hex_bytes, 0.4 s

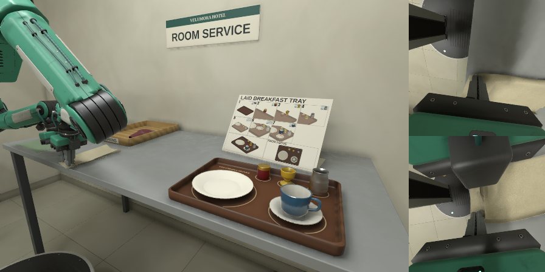R -531 314 787, -22 97 13, 50 0 86, 1. L -595 320 845, 14 99 -9, 51 1 86, 2. Base. Camera 335, 0 25 97, 100 0 0

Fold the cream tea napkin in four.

80681C7DE8077EE802FFF7FF8267E5800800800FFF800800800
